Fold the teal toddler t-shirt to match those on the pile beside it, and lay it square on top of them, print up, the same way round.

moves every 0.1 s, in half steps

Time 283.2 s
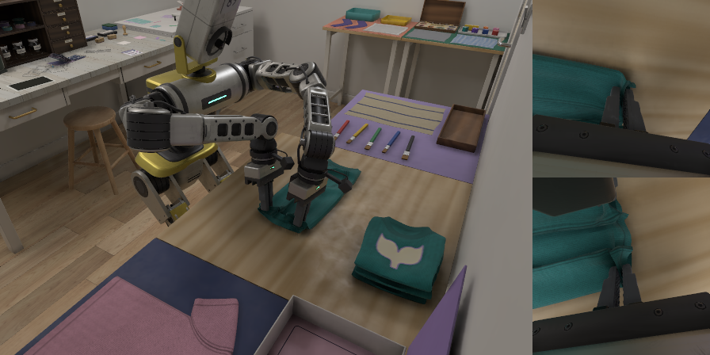C534 R504663450506597476445484418007e447590419 L525664436485598491444484419007e531598512

R489478483493500505500 L489480483493500505500
R494472490495500503500 L494472490495500503500
R498464498 L498464498
R504458509 L507458508
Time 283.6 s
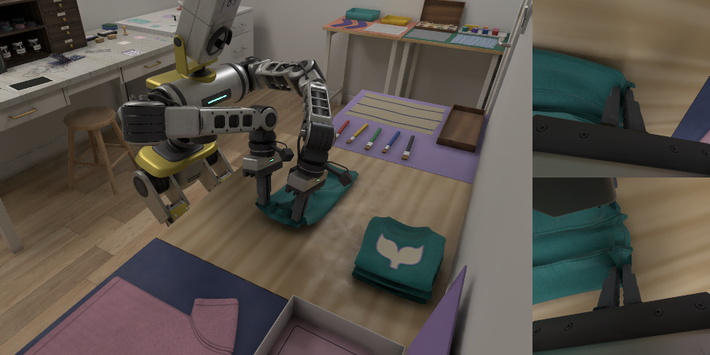C534 R503656448504596473446479419007e445587420 L524656434482598487445479419007e531597512

R511456517502502498500 L511456515502500498500
R516458522505500497500e505476513 L514458521505500497500
R515462524504500499500 L515462524
R517464524502500498500 L517464524502500498500
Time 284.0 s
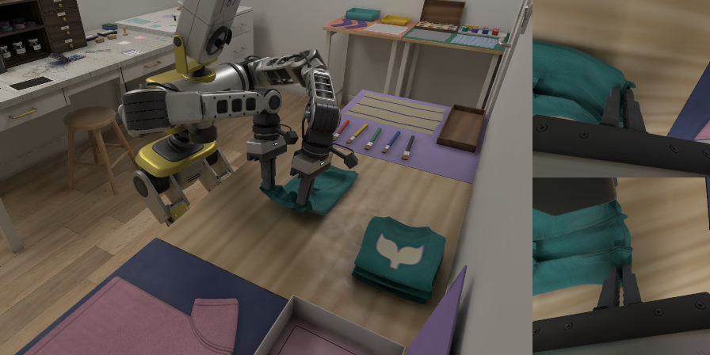C534 R506647453505597475445482418007e446582422 L527647439484598489444482419007e532591516

R517466524 L519466527
R519468527 L517468526
R520472531502500498500 L518470529502500498500
R522474531 L522474531
